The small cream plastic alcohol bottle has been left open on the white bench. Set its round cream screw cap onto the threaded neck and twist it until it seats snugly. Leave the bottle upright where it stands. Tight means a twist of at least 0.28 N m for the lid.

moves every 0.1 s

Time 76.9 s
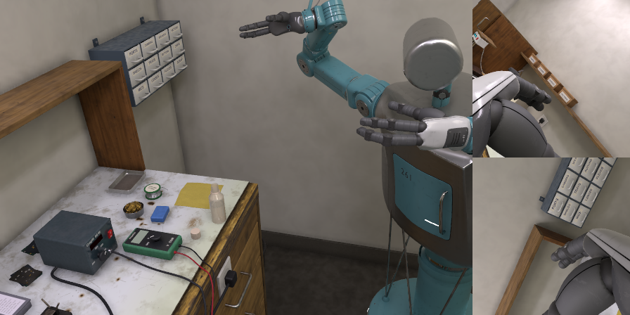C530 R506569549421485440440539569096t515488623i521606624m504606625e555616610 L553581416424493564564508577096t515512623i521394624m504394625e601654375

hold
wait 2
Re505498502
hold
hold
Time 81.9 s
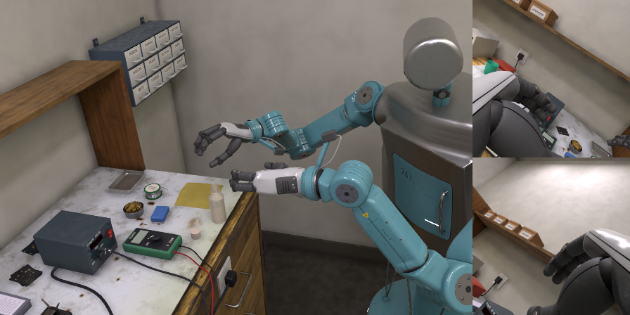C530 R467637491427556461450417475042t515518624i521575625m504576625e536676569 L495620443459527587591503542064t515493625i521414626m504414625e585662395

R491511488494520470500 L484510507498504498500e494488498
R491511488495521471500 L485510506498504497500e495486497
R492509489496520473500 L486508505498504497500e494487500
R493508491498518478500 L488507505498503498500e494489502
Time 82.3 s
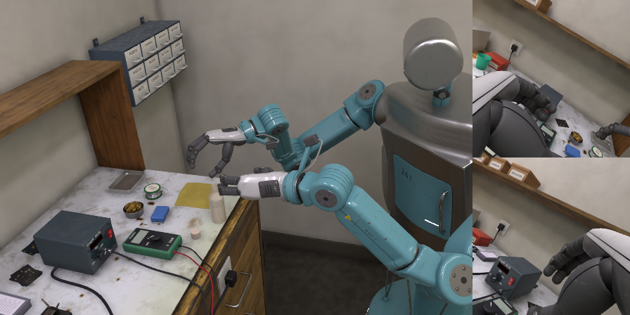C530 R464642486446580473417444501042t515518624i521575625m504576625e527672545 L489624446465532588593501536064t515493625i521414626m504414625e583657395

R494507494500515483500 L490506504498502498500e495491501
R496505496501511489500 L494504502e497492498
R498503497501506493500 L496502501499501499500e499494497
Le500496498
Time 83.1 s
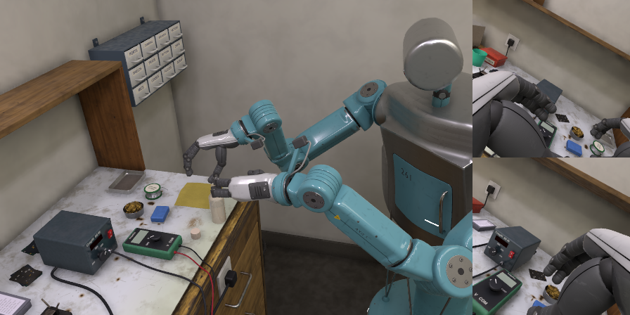C530 R462645484459589481409461516042t515518624i521575625m504576625e524666534 L486627447468534588594500534064t515493625i521414626m504414625e581653394

R498516500e502522487 L498516500e494524505
R498525499500500499500e502532484 L497525499e492533505
R498528499e503535484 L498528499501500500500e493537504
R500527500e502534486 L500527500e494536503
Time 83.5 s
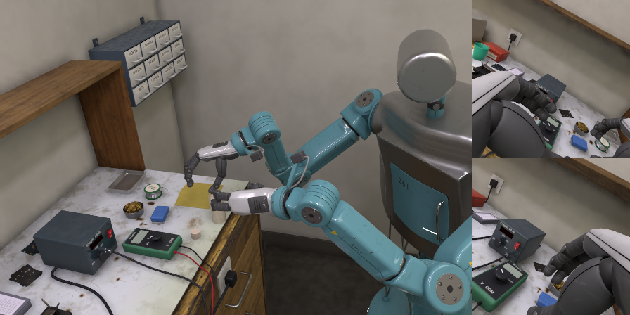C530 R462653484459589480409462515042t515518624i521575625m504576625e526679529 L485635447469534588594499534064t515493625i521414626m504414625e579666396

R500523500e500530488 L500523500e493531501
R500521500e499528488 L500520500e493528500
R500519500e498526488 L501519500e492527500
R500519500e498526487 L501519500e492527500
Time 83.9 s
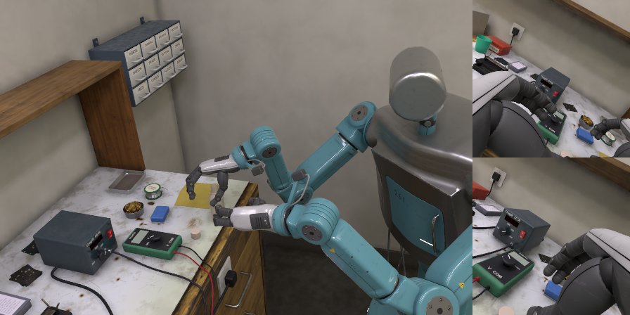C530 R462664484459589480409462516042t515518624i521575625m504576625e525691524 L485646447468534589594499534064t515493625i521414626m504414625e576679397

R501519500e499526485 L501519501e491528501
R502515500e498524483 L501514501e490526501
R502507501500501501500e497517482 L502507501e489519502
R501500501e500507487 L502501501499500501500e493509502
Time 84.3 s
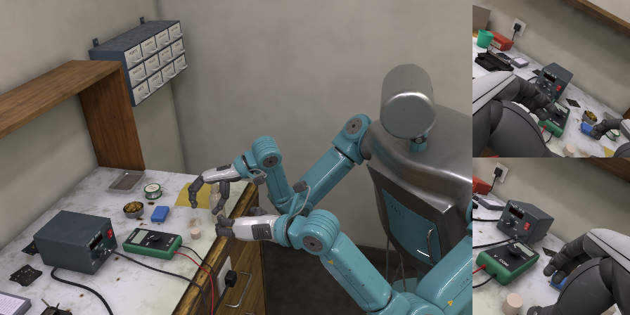C530 R462670484459589481409461516042t515518624i521575625m504576625e524701517 L485652447468534589594499534064t515493625i521414626m504414625e572689397

Re502501494
hold
L499502500
hold
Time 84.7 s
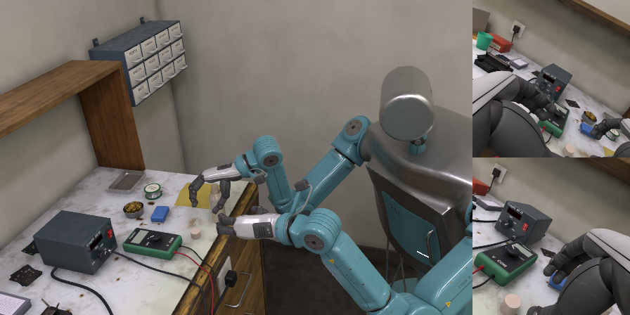C530 R462670484458589481409461516042t515518624i521575625m504576625e525701515 L486651447468534588594501534064t515493625i521414626m504414625e572690398

R498502499501500498500
R494504496503500495500
R488509492505500490500
R484515489508499484500
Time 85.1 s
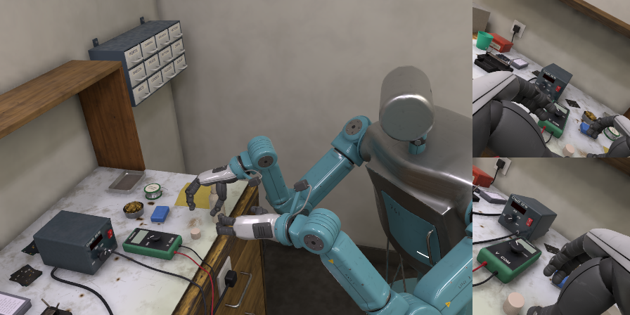C530 R460672483465593484407468515042t515518624i521575625m504576625e523698514 L486651447468534588594501534064t515493625i521414626m504414625e572690398

R482519489510499480500
R484523489510500479500
R488524492509500482500
R492523495506500488500
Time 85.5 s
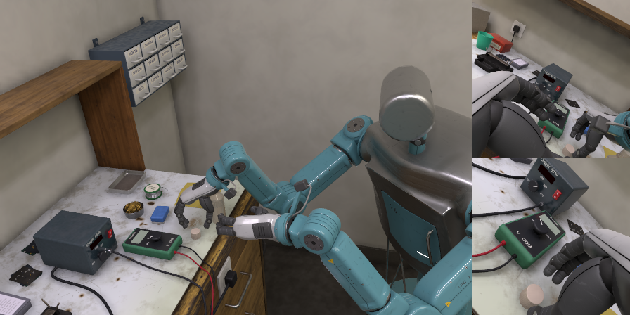C530 R454681479494600498401494512042t515518624i521575625m504576625e519688509 L486651447468534588594501534064t515493625i521414626m504414625e572690398

R495519498503500493500
R498513499
R500507500
R500503500
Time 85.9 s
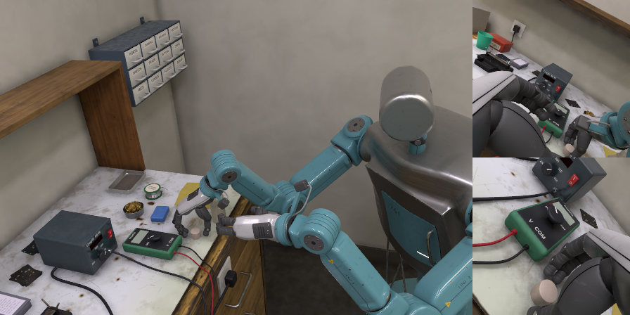C530 R453687479501600500401501512042t515518624i521575625m504576625e519688509 L486651447468534588594500534064t515493625i521414626m504414625e572690398

R500501500
hold
hold
R500501500t500505500i500496500m500495500
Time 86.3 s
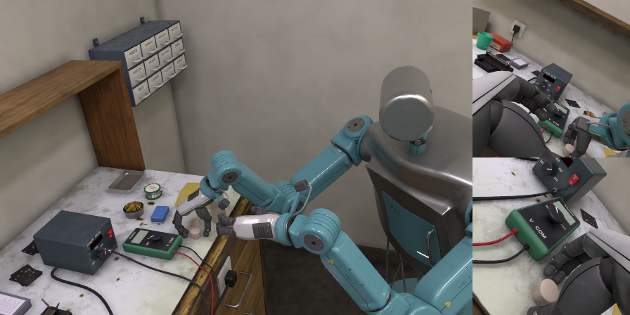C530 R453687479500600500401500512042t515518624i521575625m504576625e519688509 L486651447468534588594501534064t515493625i521414626m504414625e572690398

hold
Ri500496500m500495500
Rt500504500i500496500m500495500
Ri500496500m500495500
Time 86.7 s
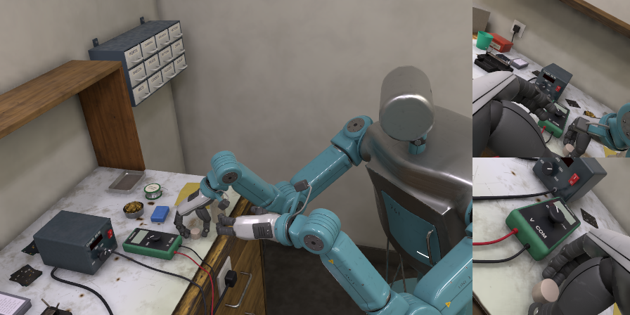C530 R453688479500600500401500512032t515523624i521571625m504570625e519689509 L486651447468534588594500534064t515493625i521414626m504414625e572690398

Rt500503500i500496500m500495500
Rt500503500i500496500m500495500
R500499501t500504500i500496500m500495500
R500493501t500504500i500496500m500495500 L499502503
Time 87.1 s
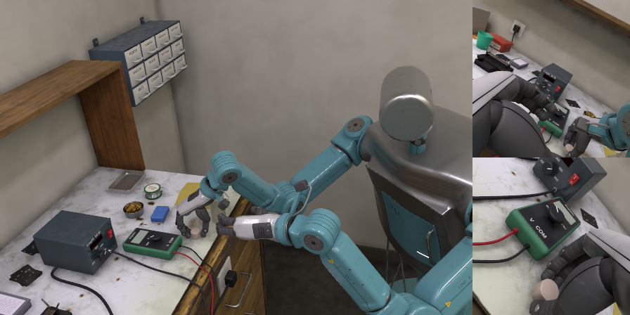C530 R453687479500600500401500512023t515527624i521566625m504564625e519689509 L486651447468534588594500534064t515493625i521414626m504414625e572690398

R500483500t500499500i500496500m500500499 L498505507e501499498
R500467500t500501500i501500500m500499500 L496509513e501498496
R501453501500498500500t501512497i500494498m500496498e493468487 L494512517e500498497
R503446503500488500500t502525492i499487495m500491497e498465479 L492515521e499498500
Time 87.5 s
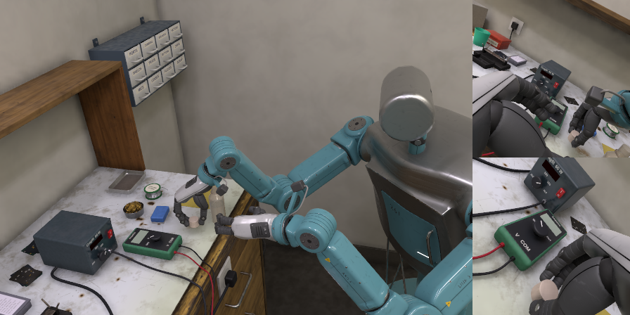C530 R453675479500600500401500511021t515527624i522564625m504563625e516680506 L484655452468535588594500534064t515493625i521414626m504414625e572689397

R505445504500477500500t503532488i499482493m500489495e503462475 L492515523e498497501
R506447507500470500500t503529488i499482493m501489495e507458474 L492515523e497497502
R507452508500466500500t503528489i499482493m501488495e510453475 L491515523501500499500e496496503
R509461509501465500500e513451478 L491514523e495496505
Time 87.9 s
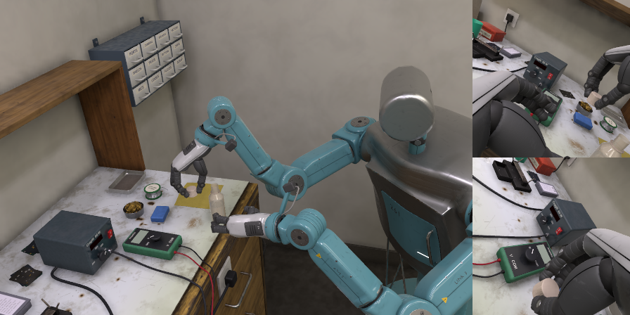C530 R456652482501600499404500471017t516531624i522563625m504563625e518662495 L481661462468534588594500534064t515493625i521414626m504414625e571688397

R510469511501465501500e515449482 L492513523e494499509
R511478512500465501500e516449487 L492514523
R512487512500465500500e515450494 L491514523
R512495512501465500500e513453501 L491513524
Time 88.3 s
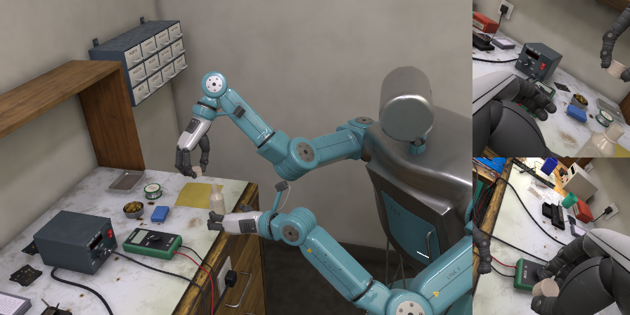C530 R461642487500600499431500428017t516530624i523562625m504562625e525640490 L477667472469534589594499534064t515493625i521414626m504414625e568689403

R512501512501465500500e511457507 L491513524
R512507512500465500500e508461512 L491512524e493498515
R511513511500465500500e504467515 L491511524e492493511
R510518510500466500500e501475517 L490511524500500500500e491491510
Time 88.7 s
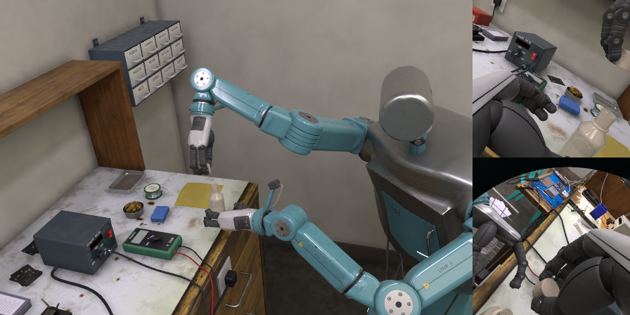C530 R465644491500600500469500405017t516530624i523562625m504562625e528623494 L474672481469534589594499534064t515493625i521414626m504414625e566688409

R509520509500467500500e497482517 L491510525e491490512
R507521507500472500500e495489515 L492509522e492490511
R505519505500478500500e495494512 L493508519e493489509
R503514503500485500500t502525491i498484494e496498508 L495505513e495491506
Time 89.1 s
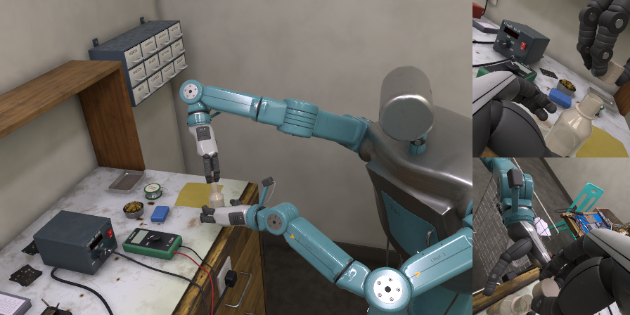C530 R469653494500600500516500401017t516530624i523562625m504562625e527618500 L470676492469534589594499533064t515493625i521414626m504414625e562684414

R501508502500490500500t501519494i498487496m501490496e497499505 L497503508e497494504
R501504501
hold
L500501500
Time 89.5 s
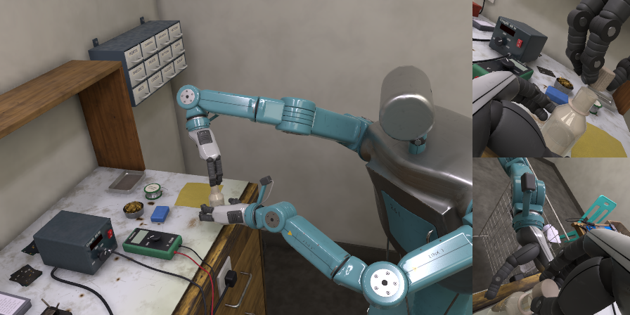C530 R470655495500600500525500403018t516529624i522562625m504562625e526618502 L470677494469534589594499534064t515493625i521414626m504414625e561682415

hold
hold
hold
L498500501t500496500i500504500m500505500
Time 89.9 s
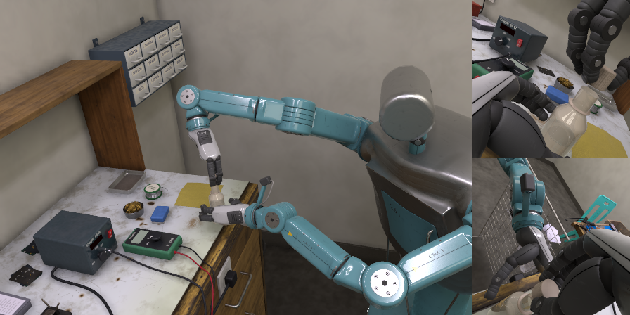C530 R470655495500600500525500403018t516529624i522562625m504562625e526618502 L470677494469534589594499534064t515493625i521414626m504414625e562682415

Re501497502 L496500502e497493500
L497500502t500496500i500504500m500505500e497491498
R500500501e501495503 Lt500496500i500505500m500505500e498493497
R500501501e502495503 Lt500496500m500505500
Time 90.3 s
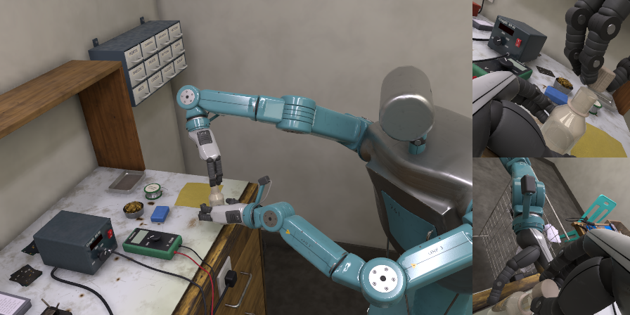C530 R470655495501600500525500403018t516529624i522562625m504562625e526617503 L469677495469534589594499534054t515489625i521419626m504420625e561680415

R499501501e501495504 Lt500496500i500505500m500505500e499494497
Re500497503 L500500500t500496500i500505500m500505500
R500500501 Lt500496500i500506500m500505500
Re501496503 Lt500496500i500506500m500505500
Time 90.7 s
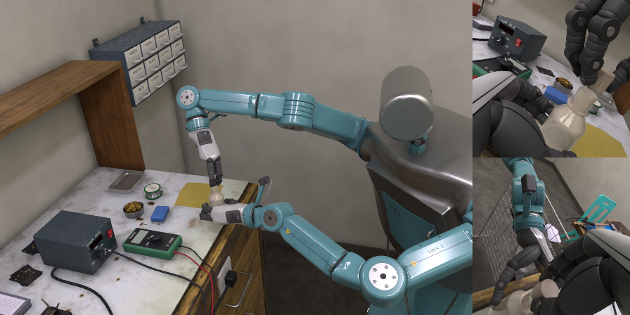C530 R469656495501600500525500403018t516529624i522562625m504562625e526615504 L469677495469534589594499534043t515484625i521425626m504426625e560678414

R500500501 Lt500496500i500506500m500505500e499495497
R500501501e501495504 Lt500499500i500506500m500505500
Re502495504 Lt500494499i500504499m500502499
Lt501481496i500511497m500504498
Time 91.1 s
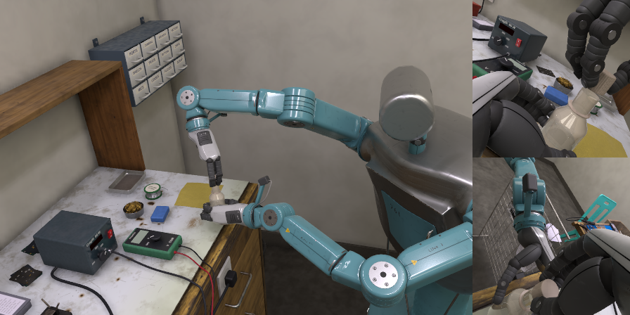C530 R469656496500600500525500403018t516529624i522562625m504562625e527613505 L469677495469534589594499534039t515484625i521430626m504430626e560677413

R500500500e500497503 Lt502469492i499517495m500507497e499496498
R499501500e501496504 L500501500t503468491i499519494m500509497
Re501496504 Lt503468490i499521493m500511496e499494497
R500500501 L500502500
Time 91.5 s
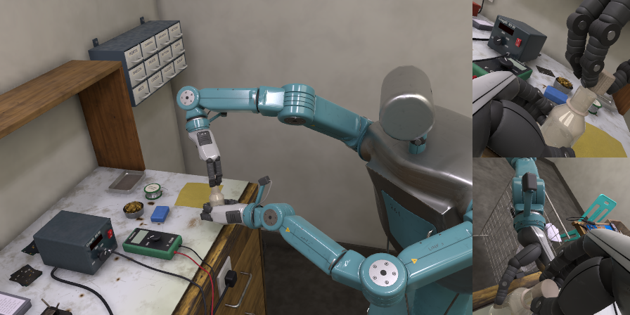C530 R469656496500600500525500403018t516529624i522562625m504562625e527612507 L469677495469534589594500534035t515480624i521430625m504430625e560675413

Re501497503 L500503499m500512497e499494497
Le499493497
hold
hold
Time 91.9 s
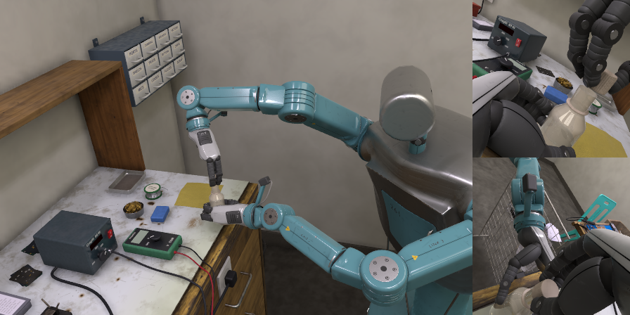C530 R469656496500600500525500403018t516529624i522562625m504562625e527611508 L469678495469534589594500533035t516480624i521430625m504430625e559673411

hold
hold
R500501499
R500502498e500497503
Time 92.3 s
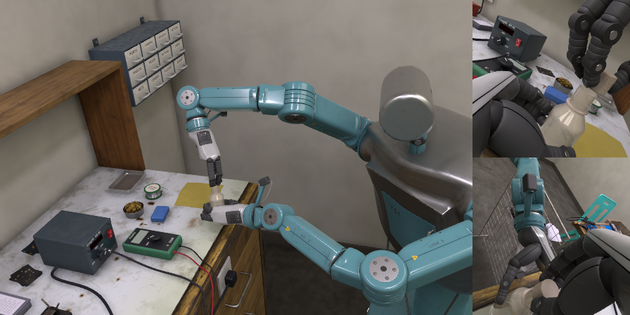C530 R469656496500600500525500403018t516529624i522562625m504562625e527611507 L469678495469534589594500533035t516480624i521430625m504430625e559673411

R500503498e501496504
R500504500e501496504
R500504500e501497503
R500504500e500497503
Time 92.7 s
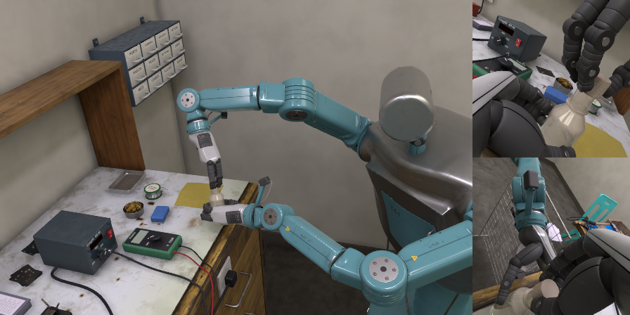C530 R469658496500600500525500403018t516529624i522562625m504562625e528609509 L469678495469534589594500533035t516480624i521430625m504430625e559673411

R499504500e500498503
R499503500e500498503 Lt501469490
Re500499502
hold
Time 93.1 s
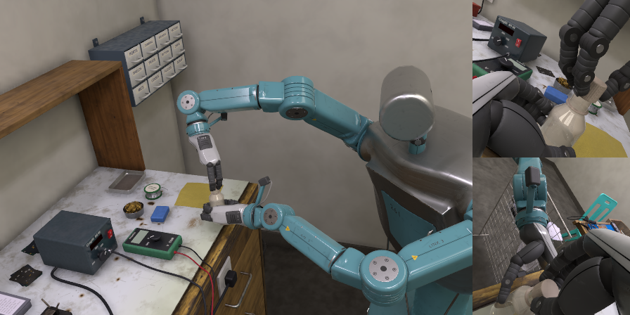C530 R469659496500600500525500403018t516529624i522562625m504562625e528609510 L469678495469534589594500533035t516480624i521430625m504430625e559673411

hold
R500500500
hold
R500503500
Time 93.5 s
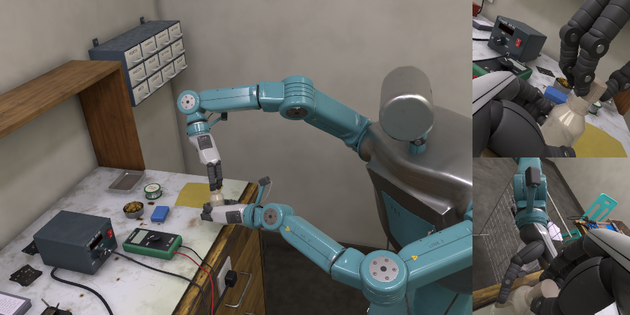C530 R469659496500600500525500403018t516529624i522562625m504562625e528609510 L469678495469534589594500533035t516480624i521430625m504430625e559673411

R500506500e501498502
R500506500e501497504
R500505500500502500500e502495505
R500503500500511500500e509489503
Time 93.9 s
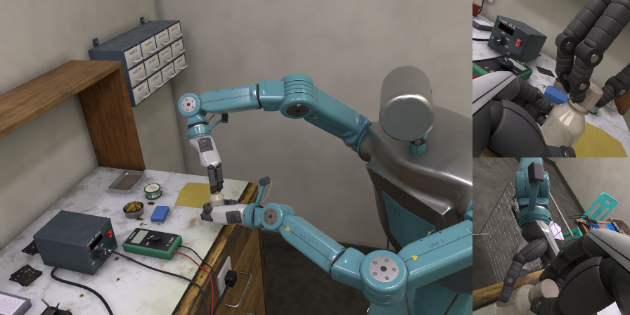C530 R469661496500600500524500403018t516529624i522562625m504562625e528607511 L469678495469534589594500533035t516480624i521430625m504430625e559673411

R499502500500524500500t501522492i498487495m501490496e518481503
R499502500501539500500t502525491i498485494m501489495e530472504
R500502499501550500500t502522492i498487495m501490496
R500502499500555500500t502525491i499485495
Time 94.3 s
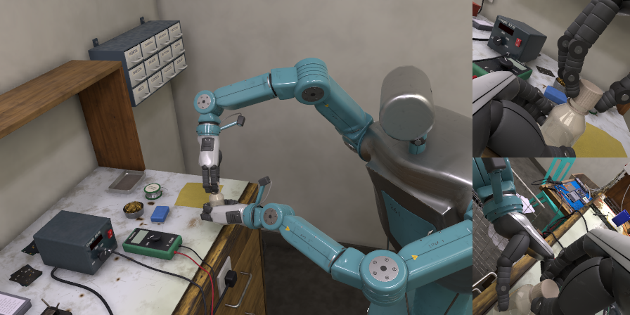C530 R469661495500600500473500404018t515529624i520562625m504562625e540598510 L469678495469534589594500533035t516480624i521430625m504430625e559673411

R499502499500552500500t503528489i500484494m500489495e539505455
R498502500500533500500t503530488i500483493m500488495
hold
R499502501500502500500i498483493 Lt500469491m501512496
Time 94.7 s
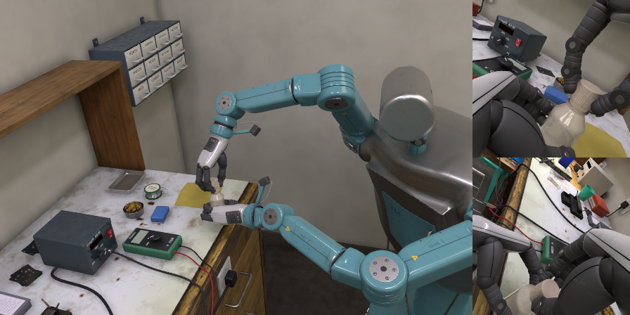C530 R469661495500600500430500428017t515529624i522561625m504562625e550599498 L469678495469534589594500533035t516480624i521430625m504430625e559673411

R499502500
Rt502522492i499487495m501490496
R499501500t501508498i501495499m501497499
Rt500500499i501500500m500501500
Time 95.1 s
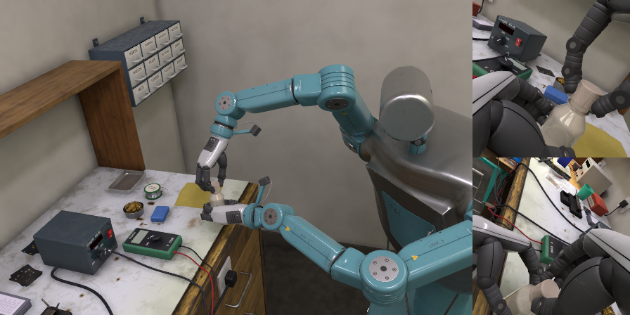C530 R469661495500600500430500429018t515528624i521562625m504562625e550599498 L469678495469534589594500533035t515480624i521431625m504430625e559673411

Rt500499500i500501500m500502500
Rt500499500i500502500m500502500
R499500500t500499500i500502500m500503500
R499500500500496500500t500496500i500506500m500507500
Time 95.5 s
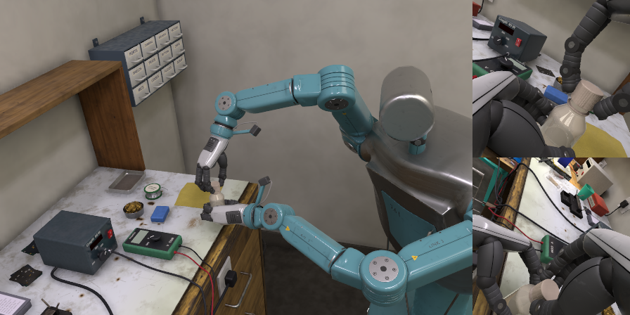C530 R469661495500600500430500429023t515526624i522564625m504564625e550599498 L469678495469534589594500533035t515480624i521431625m504430625e559673411

R500500500500477500500t500493500i500509500m500509500e484495520
R501500499500457500500i500507500e469491542
R500499501500447500500t500497500e459496551
R499498501499445500500
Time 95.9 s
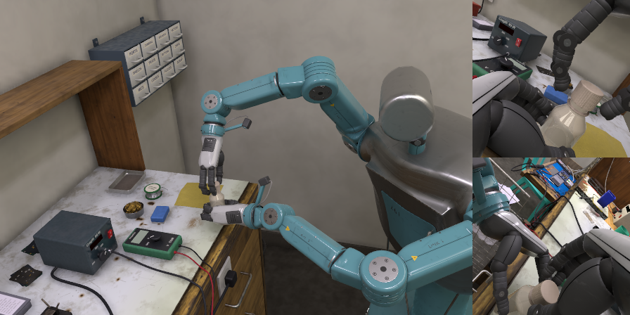C530 R469661495500600501475501403038t515520624i522572625m504573625e540597512 L469678495469534589594500533035t515480624i521431625m504430625e559673411

R499500501499445500500t500501500
R499501501500446500500e459539501
R499500501500452500500e464544492
R500501499500456500500
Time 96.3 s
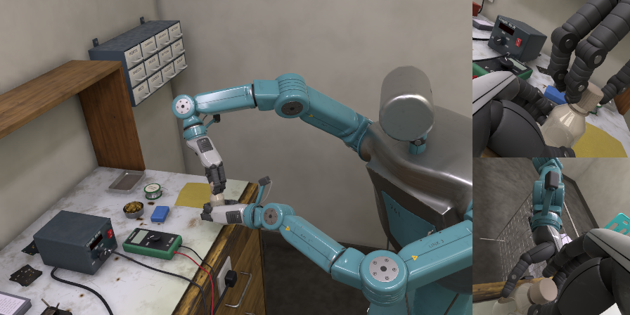C530 R469661496500600500550500413037t515521624i522573625m504573625e523612516 L469678495469534589594500533035t515480624i521431625m504430625e559673411

R502502500500465500500e477529506
R502501500500481500500
hold
hold
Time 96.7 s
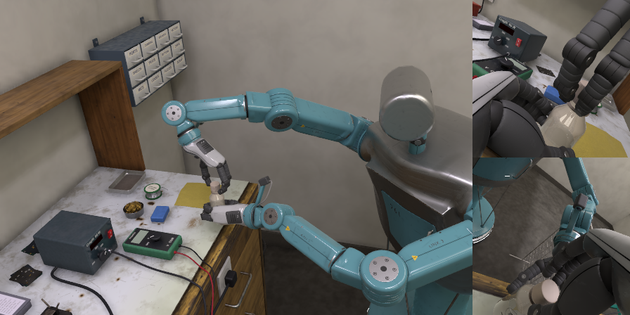C530 R470661496500600500575501434037t515521624i522573625m504573625e517619518 L469678495469534589594500533035t515480624i521431625m504430625e559673411

hold
hold
R499501499t500501500m500498500
R498501499t500504500i499496500m500495500
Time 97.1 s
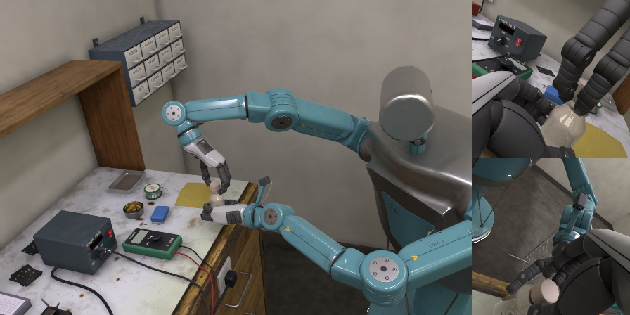C530 R470661496500600500575500434037t515521624i522573625m504573625e517619518 L469678495469534589594500533035t515480624i521431625m504430625e559673411

hold
R499501500t500504500m500495500
Rt500503500i500496500m500495500
Rt500503500m500495500
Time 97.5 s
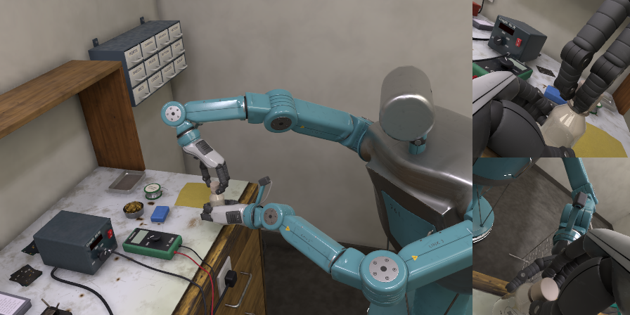C530 R469662496500600500575500434027t515525624i521568625m504567625e516620518 L469678495469534589594499533035t515480624i521431625m504430625e559673411

Rt500503500i500497500m500495500
Rt500503500i500496500m500495500
Rt500501500m500495500 Lt502468490
Ri500501500m500499500
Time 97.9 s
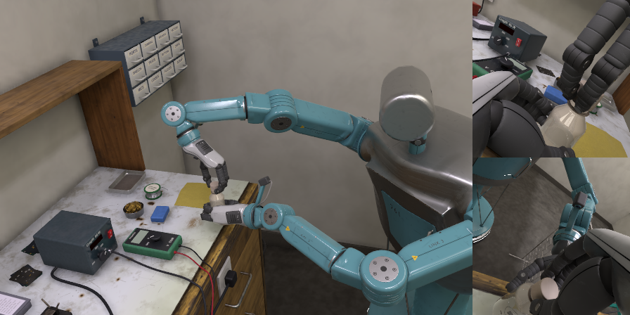C530 R469662496500600500575500434022t515527624i521565625m504562626e516620518 L469678495469534589594499533035t515480624i521431625m504430625e559673411

Rt501511497i500495498m501497498
Rt502523493i499487496m501494497
Rt502523493m501493497
R499501500500502500500t501521493m500492497
